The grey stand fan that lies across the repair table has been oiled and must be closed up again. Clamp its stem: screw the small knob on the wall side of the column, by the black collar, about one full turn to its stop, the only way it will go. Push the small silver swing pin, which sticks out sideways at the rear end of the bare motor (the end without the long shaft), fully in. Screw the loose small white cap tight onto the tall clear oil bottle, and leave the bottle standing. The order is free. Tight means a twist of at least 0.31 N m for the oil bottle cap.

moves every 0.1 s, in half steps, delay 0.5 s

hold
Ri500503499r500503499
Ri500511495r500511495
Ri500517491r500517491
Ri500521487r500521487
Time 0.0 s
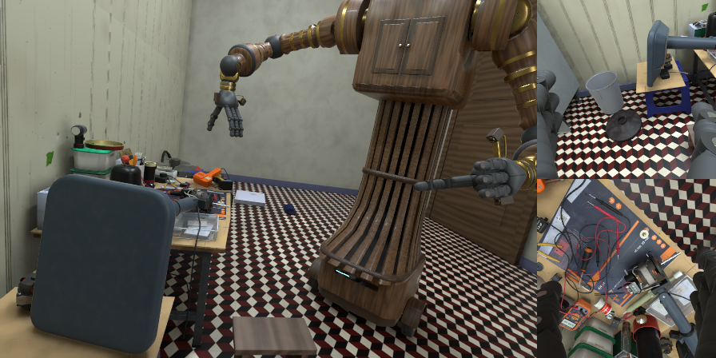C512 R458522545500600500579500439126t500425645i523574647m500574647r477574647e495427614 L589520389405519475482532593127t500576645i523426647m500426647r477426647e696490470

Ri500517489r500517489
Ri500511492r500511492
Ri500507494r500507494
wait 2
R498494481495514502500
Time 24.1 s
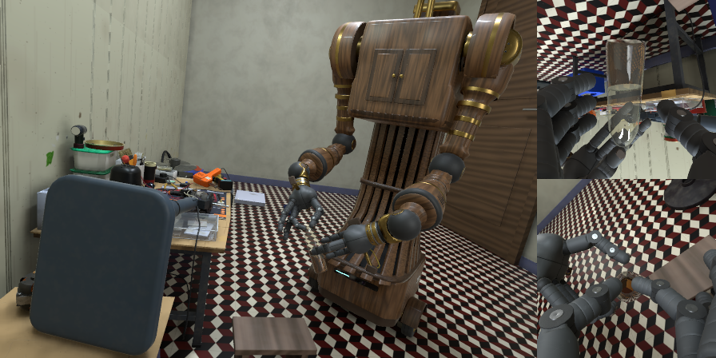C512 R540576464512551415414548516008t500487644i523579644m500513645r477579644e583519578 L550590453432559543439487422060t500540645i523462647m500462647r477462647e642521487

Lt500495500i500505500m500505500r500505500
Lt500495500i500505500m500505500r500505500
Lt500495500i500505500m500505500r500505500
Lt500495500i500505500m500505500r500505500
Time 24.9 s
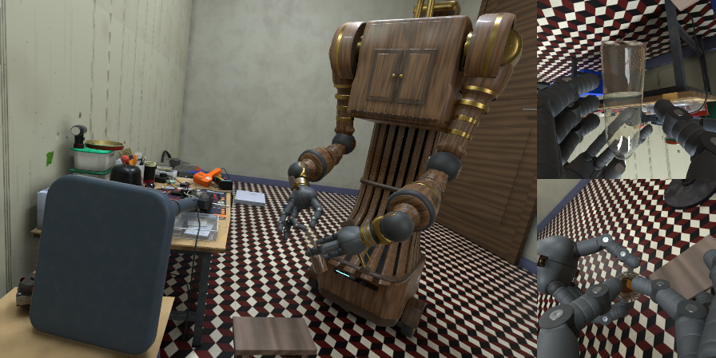C512 R540576464513551415414548516008t500487644i523579644m500513645r477579644e583519578 L549591454432559543439487422052t500536645i523467647m500467647r477467647e641521487

Lt500495500i500505500m500505500r500505500
Lt500499500i500505500m500505500r500505500
L500500500t500494498i500503499m500503499r500503499
Lt500483494i500507497m500508497r500508497
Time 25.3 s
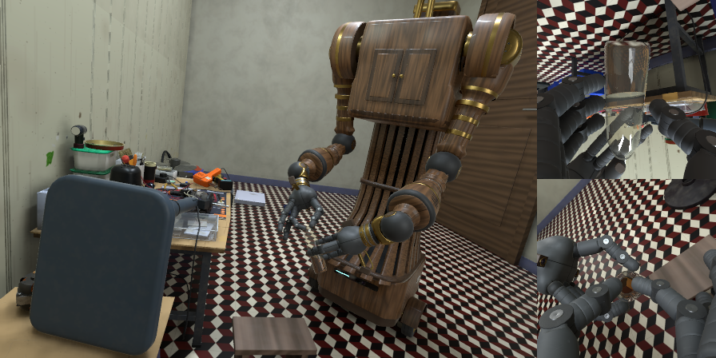C512 R540576464513551415414548516008t500487644i523579644m500513645r477579644e583519578 L549591454432559543439487422041t500531645i523472647m500472647r477472647e641521487

Lt500472489i500512496m500513496r500513496
Lt500470487i500515495m500515495r500515495
hold
hold
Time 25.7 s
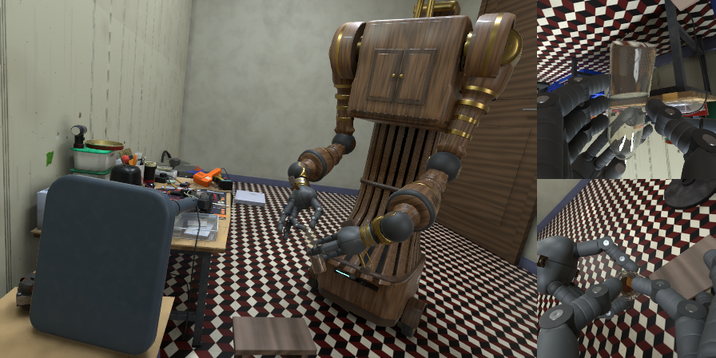C512 R540576464513551415414548516008t500487644i523579644m500513645r477579644e583519578 L549591454432559543439487422035t500529645i523476647m500476647r477476647e641521487

Rt500518491i500499501m500466480r500499501
Rt500504501i500498501m500485495r500498501 Lt500472488m500515495r500515495
Rt500473508i500497501m500515505r500497501
Rt500451506i500496502m500544506r500496502
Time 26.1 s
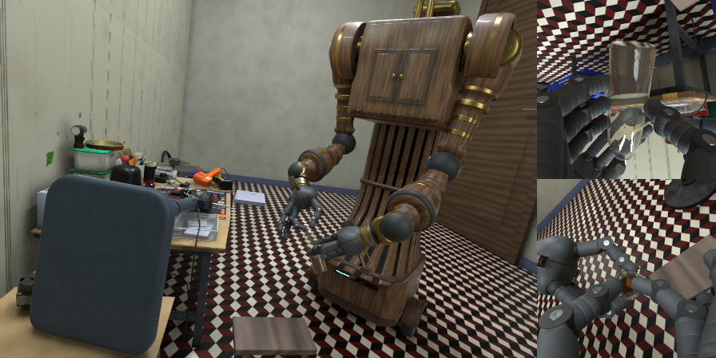C512 R540576464513551415414548516008t500487644i523579644m500512645r477579644e583519578 L549591454432559543439487422032t500526644i523477646m500477646r477477646e641521487

Rt500447500m500551503
Ri500498501m500546497r500498501
Rt500476493m500527494
Rt500487495m500515496
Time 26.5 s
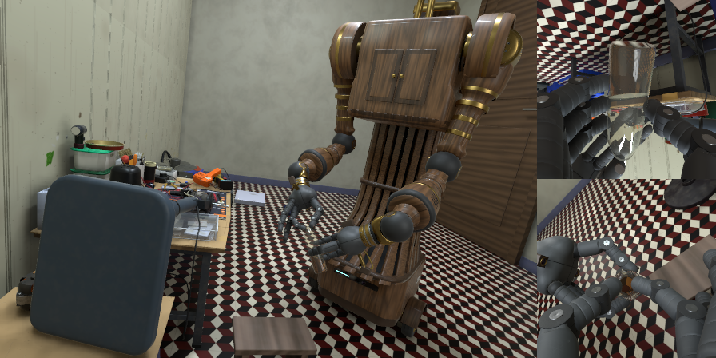C512 R540576464513551415414548516010t500484645i523578645m500512646r477578645e583519578 L549591454432559543439487422032t500526644i523477646m500477646r477477646e641521487

Rt500491497
R491490509500498504500t500504498i500492500m500494499r500492500
R476470526501492512500t500510499i500488500m500489500r500488500
R457468541505476529500i500489499m500490499r500489499
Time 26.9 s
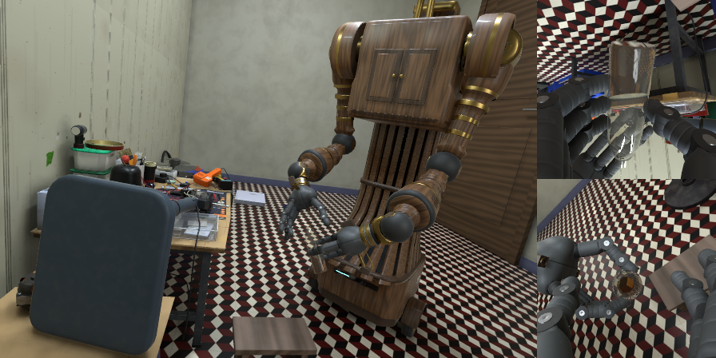C512 R540576464513551415414548516112t500435649i523574647m500564650r477574647e583519578 L549591454432559543439487422032t500526644i523477646m500477646r477477646e641521487

R442484549507456553500t500509499i500490499m500490499r500490499
R433498554509442567500t500507500i500489500m500490500r500489500
R430502557511438572500t500507500i500488500m500488500r500488500
R429504558512434571500t500507499i500488500m500488500r500488500
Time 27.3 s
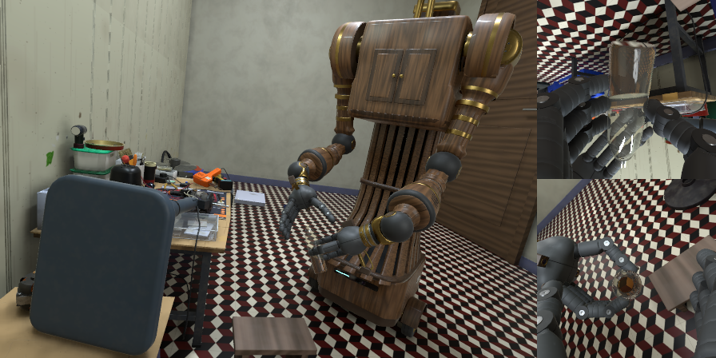C512 R539575465513551415412546515122t500429646i523569647m500568647r477569647e581519581 L549591454432559543439487422032t500526644i523477646m500477646r477477646e641521487

R427504558514432567500t500507499i500488500m500489500r500488500
R425504561515430563500t500507500i500488500m500488500r500488500
R423502565517426560500t500508500i500488500m500488500r500488500
R420502567518424558500t500510500i500488500m500488500r500488500
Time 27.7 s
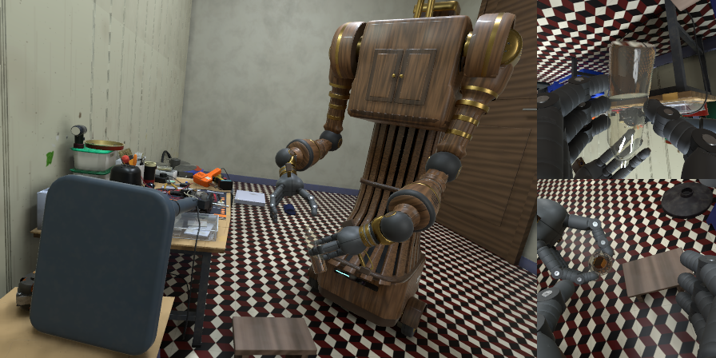C512 R526572477517563424402506483098t500440646i523555647m500555647r477555647e563518590 L549591454432559543439487422032t500526644i523477646m500477646r477477646e641521487

R418500571521422553500t500511500i500488500m500488500r500488500
R416498575523420549500t500511500i500495500m500494500r500495500
R414498578525420544500t500510500i500495500m500495500r500495500
R414496578526420537500t500512500i500496500m500496500r500496500
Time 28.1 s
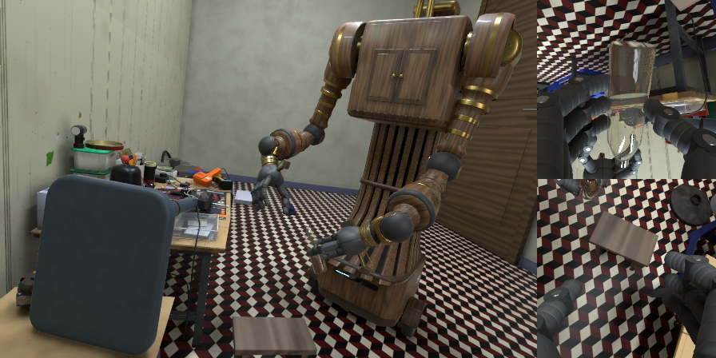C512 R510573491517579441432467435077t500447645i523541647m500541647r477541647e545513596 L549591454432559543439487422032t500526644i523477646m500477646r477477646e641521487

R413494582529420532500t500512500
R414494580529422528500t500503499
R418498580528426520500t500512497i500493498m500493498r500493498
R435514564525442512500t500503500i500499500m500499500r500499500
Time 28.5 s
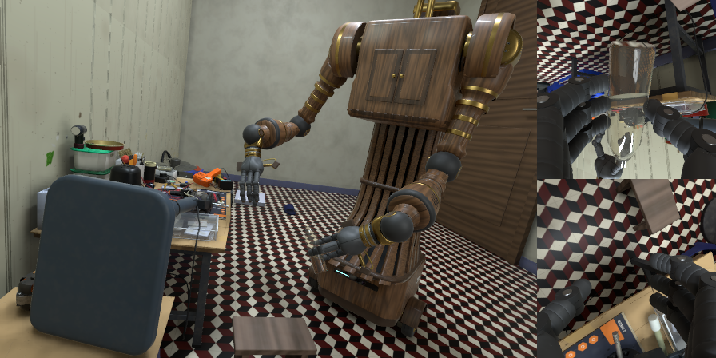C512 R491574508511593464496465407054t500458645i523530647m500530647r477530647e530506599 L549591454432559543439487422032t500526644i523477646m500477646r477477646e641521487

R463542538516468508500t500510498i500496499m500495499r500496499
R488546516507486504500t500500501i500503501m500503501r500503501
R500524504
R500504500
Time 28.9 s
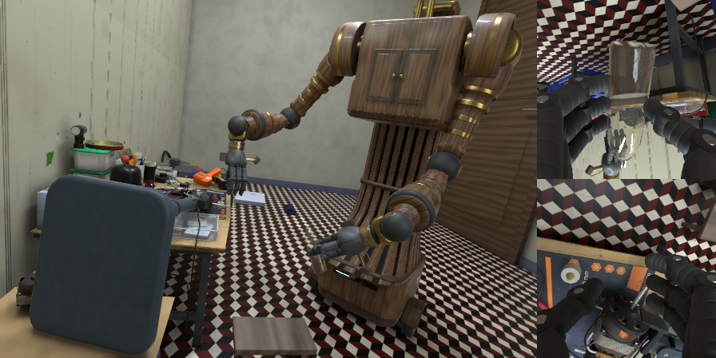C512 R472573526503599489557489418041t500468645i523526647m500526647r477526647e520500600 L549591454432559543439487422032t500526644i523477646m500477646r477477646e641521487

hold
hold
hold
hold
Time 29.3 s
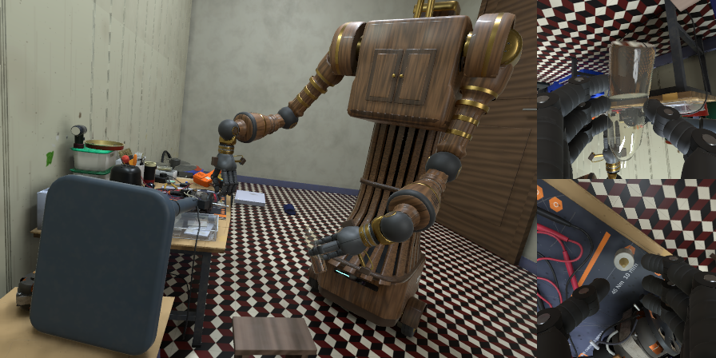C512 R465580534501600500574500433032t500474644i523524646m500524646r477524646e521503596 L549591454432559543439487422032t500526644i523477646m500477646r477477646e641521487

R501500498
hold
hold
hold
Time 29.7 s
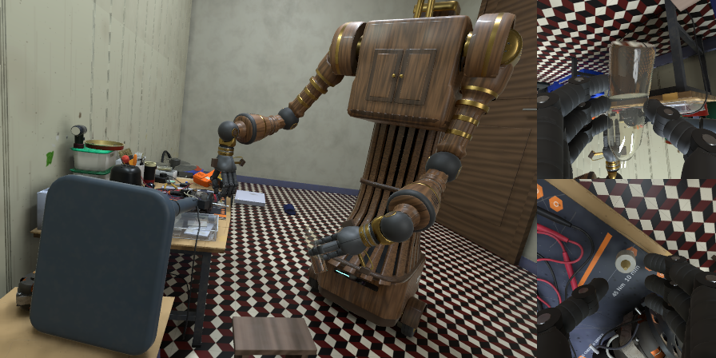C512 R465580534500600500574500432036t500473645i523525647m500526647r477525647e521503596 L549591454432559543439487422032t500526644i523477646m500477646r477477646e641521487

R500518500t500501500i500499500m500499500r500499500
R500536500
R500536500
R500530500t500503500i500498500m500497500r500497500
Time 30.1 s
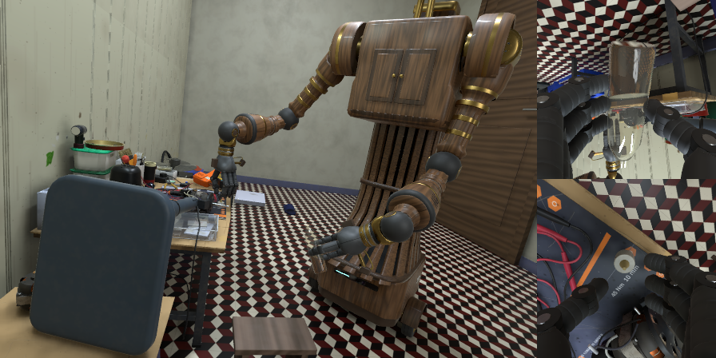C512 R465580534500600500574500432036t500473645i523525647m500526647r477526647e521503596 L549591454432559543439487422032t500526644i523477646m500477646r477477646e641521487

R499524502t500504499i500498499m500497499
R500518500t500502500i500498500m500498500r500498500
R500510500t500505498i500497499m500497499r500497499
Rt500499500i500501500m500501500r500499500
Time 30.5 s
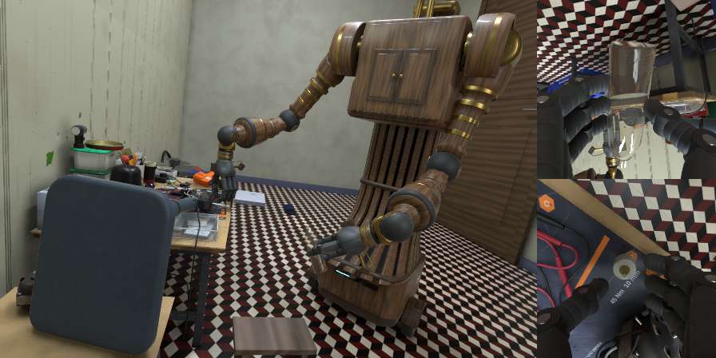C512 R465586534500600500574500432034t500473645i523525647m500525647r477525647e523505593 L549591454432559543439487422032t500526644i523477646m500477646r477477646e641521487

Rt500499500i500500501m500500501r500501500
Rt500498501m500501500r500501500
Rt500502501i500497500m500497500r500496500
Rt500503501i500494500m500495500
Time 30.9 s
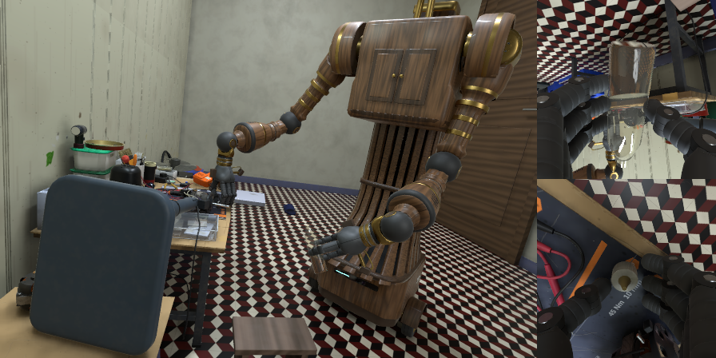C512 R465590534500600500574500432028t500476644i523523646m500523646r477522646e524507591 L549591454432559543439487422032t500526644i523477646m500477646r477477646e641521487

Rt500504500
Rt500505500i500495500m500495500r500496500
Rt500505500i500494500m500495500r500496500
Rt500505500i500494500m500495500r500496500
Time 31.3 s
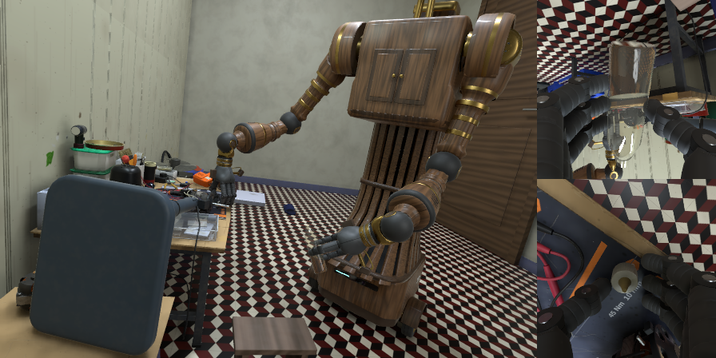C512 R465591534500600500574500432029t500476645i523522647m500522646r477522646e524507591 L549591454432559543439487422032t500526644i523477646m500477646r477477646e641521487

Rt500499500i500494500m500499500r500496500
Rt500499500i500494500r500496501
Ri500494499m500500499r500496500
Ri500500499r500495500
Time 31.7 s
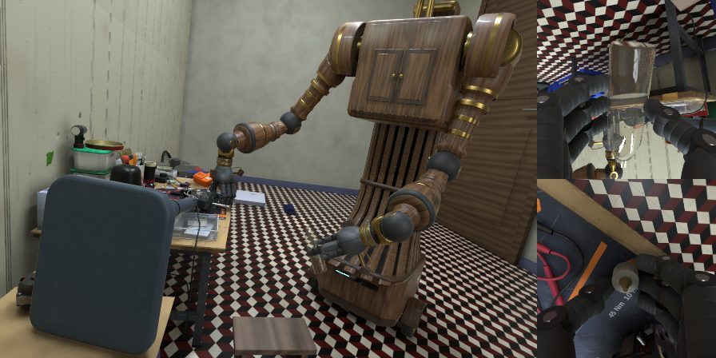C512 R465590534500600500574500432019t500481645i523516647m500517647r477516646e524507591 L549591454432559543439487422032t500526644i523477646m500477646r477477646e641521487

Rr500494500
Rr500495500
Rt500502499i500499500r500499500
Rt500512496i500493498m500494499r500496498
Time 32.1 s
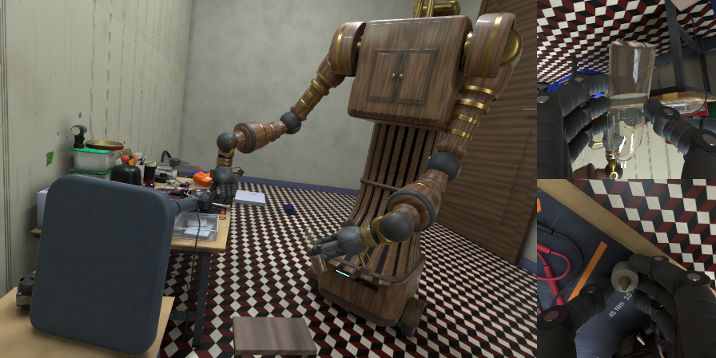C512 R465590534500600500574500432020t500480645i523510647m500517647r477512647e524507591 L549591454432559543439487422032t500526644i523477646m500477646r477477646e641521487

Rt500522490i500488495m500489496r500491495
Rt500528486i500484493m500484494r500487493
Rt500525487i500484492m500484493
Ri500482492m500482493
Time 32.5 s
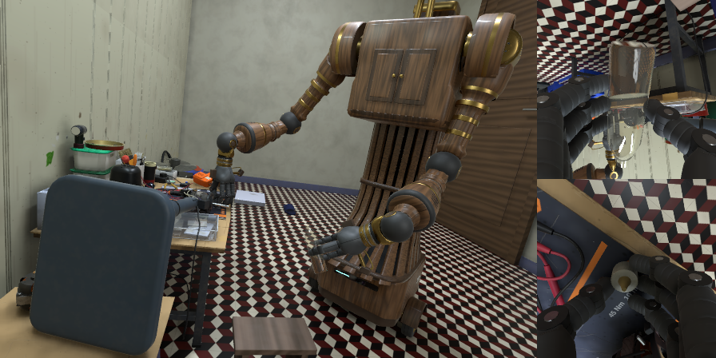C512 R465590534500600500574500432020t500480645i523512647m500517646r477507647e524507591 L549591454432559543439487422032t500526644i523477646m500477646r477477646e641521487

Rt500522489
Rm500481492
hold
R501494498500498500500
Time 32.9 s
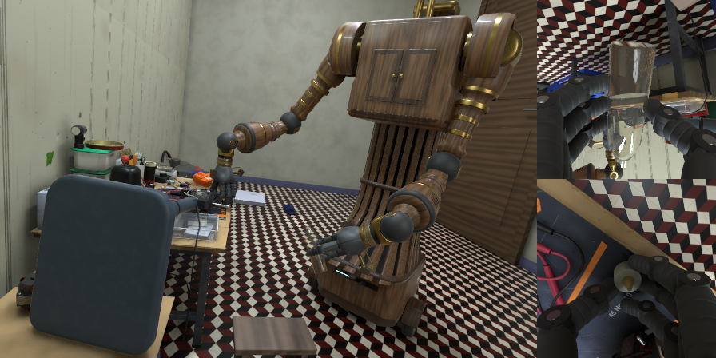C512 R465590534500600500574500432014t500486643i523511647m500517647r477496641e524507591 L549591454432559543439487422032t500526644i523477646m500477646r477477646e641521487

R507472495498494499500
R518448487497488496500
R544446466495472491500
R571456446492456485500
R585466433487450482500
R587472423482448482500
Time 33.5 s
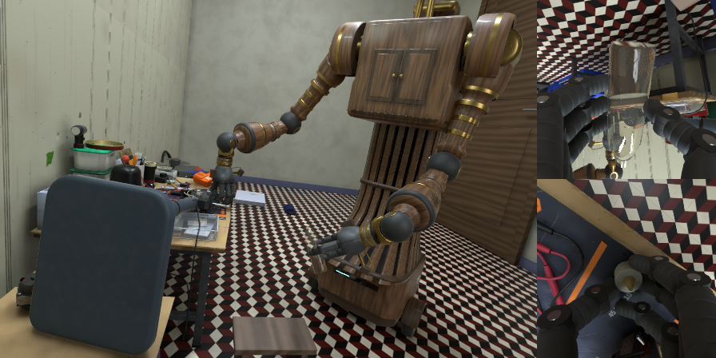C512 R465589534500600500575500433014t500486643i523511647m500517647r477494640e524506592 L549591454432559543439487422032t500526644i523477646m500477646r477477646e641521487

R586478417478452485500t500521490i500481491m500480492r500500501
R582482416478456487500
R580482415475458488500
R581482413472460488500
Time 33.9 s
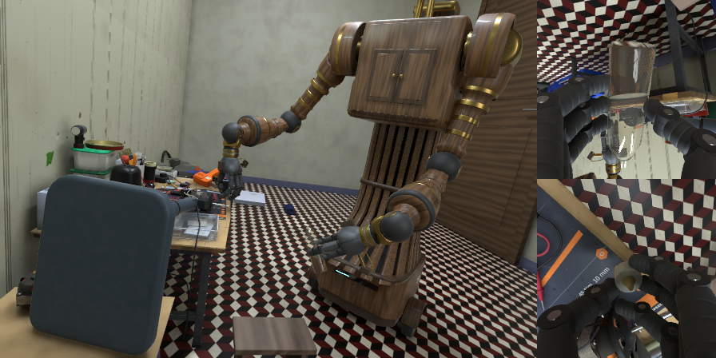C512 R477579525508600496588491454014t500486643i523511647m500517647r477494640e526507592 L549591454432559543439487422032t500526644i523477646m500477646r477477646e641521487

R584480417471460490500
R583478418471460490500
R583476418471462490500
R584476421469464491500
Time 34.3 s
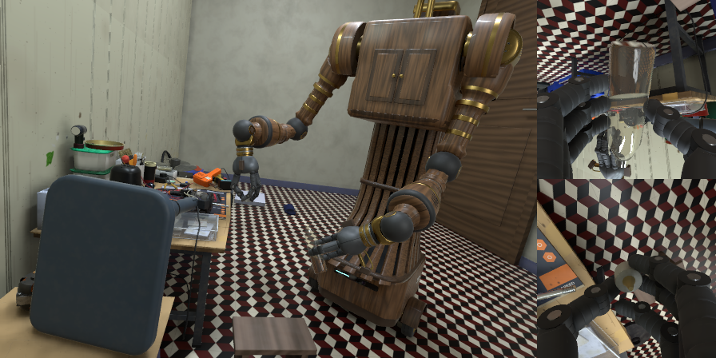C512 R496574506522596485597476491014t500486643i523511647m500517647r477494641e535515582 L549591454432559543439487422032t500526644i523477646m500477646r477477646e641521487

R582476425468466493500
R575480430472470493500
R558494442480478495500
R544510457486488497500
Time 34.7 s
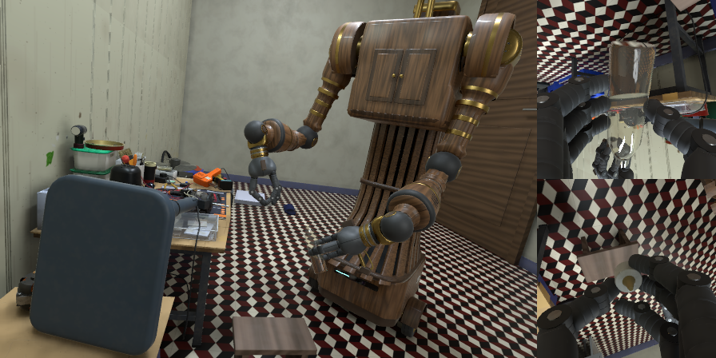C512 R514569487535590474592471526014t500486643i523511647m500517647r477494641e546520569 L549591454432559543439487422032t500526644i523477646m500477646r477477646e641521487

R530520470492494498500
R521522481
R510512489
Ri500480490m500480491
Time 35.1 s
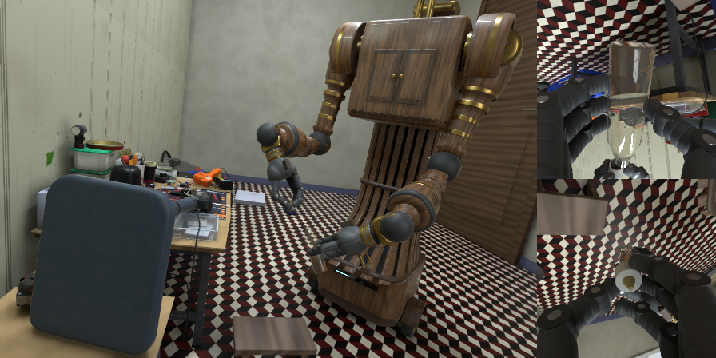C512 R531565471547581465581475553014t500486643i523511647m500517647r477494641e557522557 L549591454432559543439487422032t500526644i523477646m500477646r477477646e641521487

R500500500t500520491
hold
hold
R500504500497500501500
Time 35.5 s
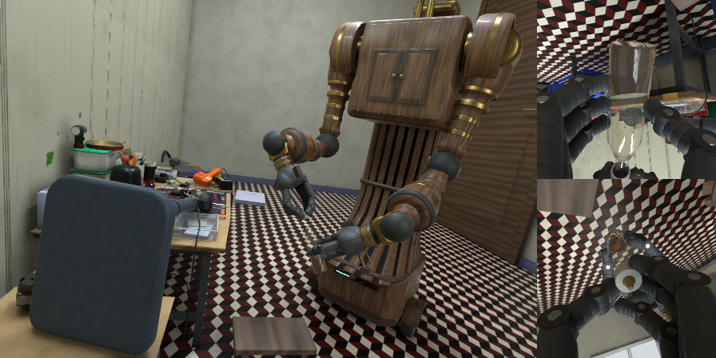C512 R537569464550579464578477558014t500486643i523511647m500517647r477494641e561522553 L549591454432559543439487422032t500526644i523477646m500477646r477477646e641521487

R501508498
R504510496498502499500
R505510494
R507510495
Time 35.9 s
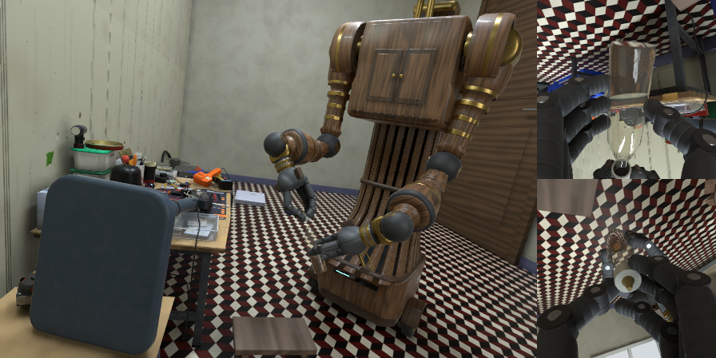C512 R538569464550579464578477558014t500485644i523511646m500517646r477494641e561522553 L549591454432559543439487422032t500526644i523477646m500477646r477477646e641521487

R506510492
R506510492
R505510494
R504508496
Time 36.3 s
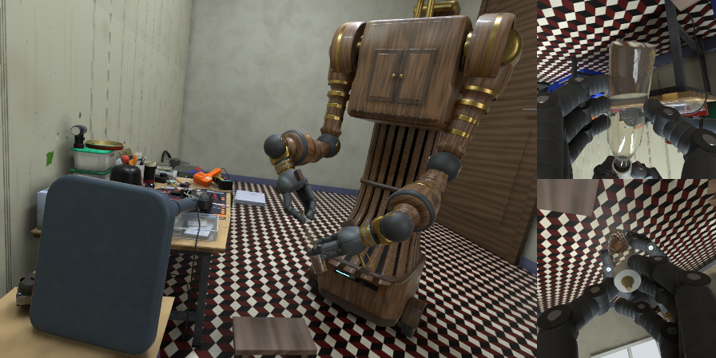C512 R538571463549578462579478558014t500485644i523511646m500516646r477494641e562523553 L549591454432559543439487422032t500526644i523477646m500477646r477477646e641521487

R502506496503504499500
R501506498513524487500
R498506499524548474500
R496506500532568462500
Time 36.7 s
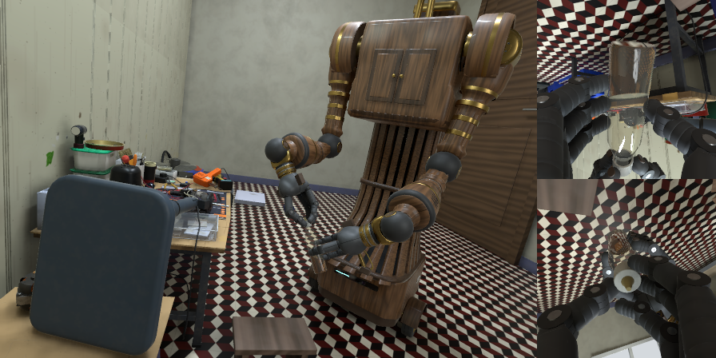C512 R539573462549578462579478558014t500485644i523511646m500516646r477494641e563522552 L549591454432559543439487422032t500526644i523477646m500477646r477477646e641521487

R496508500538580454500
R495508502542584452500
R496508504544584452500
R498508504541584453500
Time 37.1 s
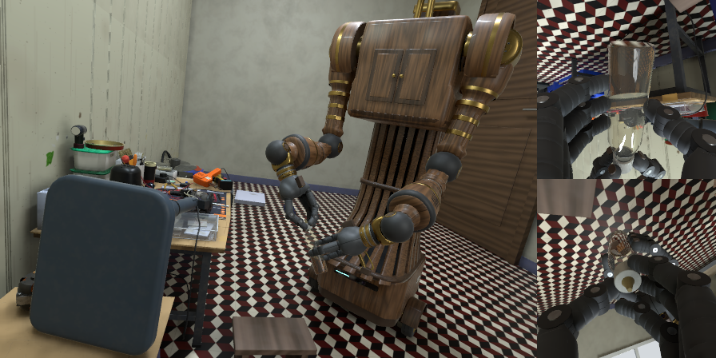C512 R540574461550577461584469545014t500485644i523510646m500517646r477494641e563522552 L549592454432559543439487421031t500526644i523477646m500477646r477477646e641521487

R500508504541584453500
R501506507541582453500
R501506507542580456500
R504506506542580456500
